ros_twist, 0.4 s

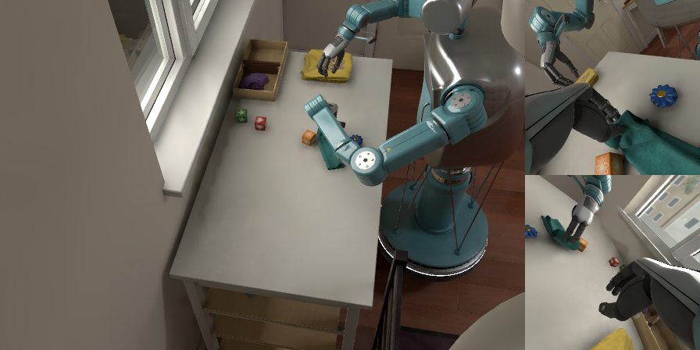R 465 -224 114, 14 11 -98, 76 63 18, 26, tips 15 26 124, 21 67 125, 4 68 126. L 461 7 54, -1 -5 -100, 27 96 -5, 3, tips 15 -32 124, 22 -50 126, 4 -50 125. Base. Camera 496 1369 1423, 10 -63 -77, -99 -9 -6

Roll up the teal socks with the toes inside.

right_twist: {linear: {x: 0.000, y: 0.000, z: 0.000}, angular: {x: 0.00, y: 0.00, z: 0.00}}
right_gripper: {position: 0.026}
right_thumb: {thumb_x: 0.000, thumb_y: 0.000, thumb_z: 0.000}
right_index: {index_x: 0.000, index_y: 0.000, index_z: 0.000}
right_middle: {middle_x: 0.000, middle_y: 0.000, middle_z: 0.000}
left_twist: {linear: {x: -0.018, y: 0.056, z: 0.030}, angular: {x: -0.45, y: 0.06, z: 0.55}}
left_gripper: {position: 0.000}
left_thumb: {thumb_x: 0.000, thumb_y: 0.000, thumb_z: 0.000}
left_index: {index_x: 0.000, index_y: 0.002, index_z: -0.001}
left_middle: {middle_x: -0.001, middle_y: 0.003, middle_z: 0.001}
cmd_vel: {linear: {x: 0.000, y: 0.000}, angular: {z: 0.000}}
